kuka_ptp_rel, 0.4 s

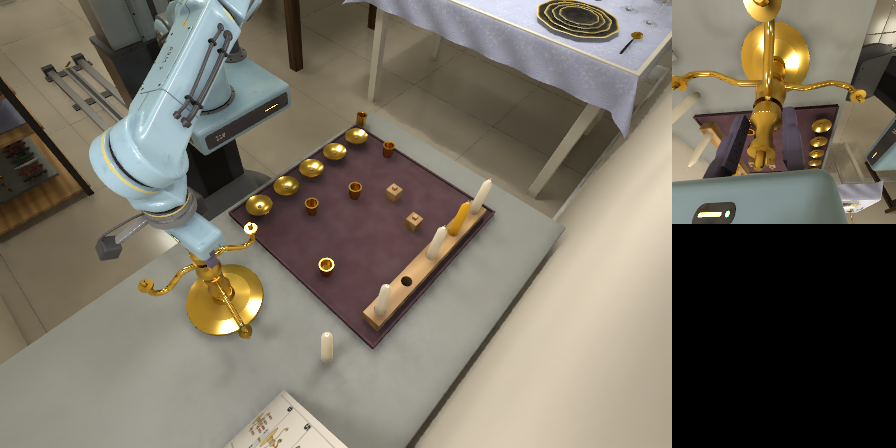R joints 4 53 -57 75 -111 -88 47, 570 -325 187, 0 -1 -100, -99 -13 0, 41. Torso joints 480. Camera 941 -390 684, -39 42 -82, 72 70 2

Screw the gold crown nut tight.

PTP_REL {A1 4.67, A2 -0.34, A3 6.18, A4 -4.67, A5 -3.71, A6 -0.60, A7 -42.01}
